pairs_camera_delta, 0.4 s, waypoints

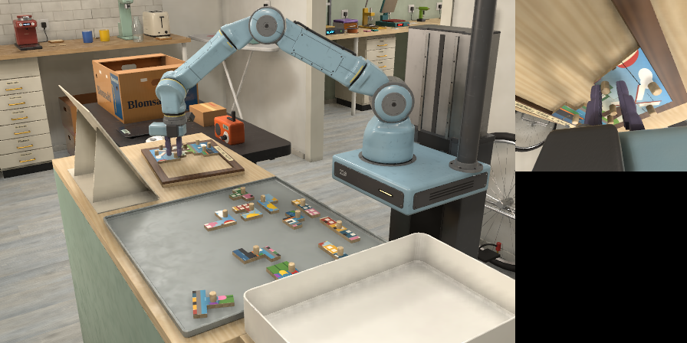R -242 -60 1620, 2 93 36, -99 -3 14, 21. Base. Camera 1417, -2 -93 -36

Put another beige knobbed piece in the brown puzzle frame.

position x=+13 y=-25 z=-48 rotation rx=+0.7 ry=+10.6 rz=+4.1 | base forward=+0 left=+0 turn_left=+0.0
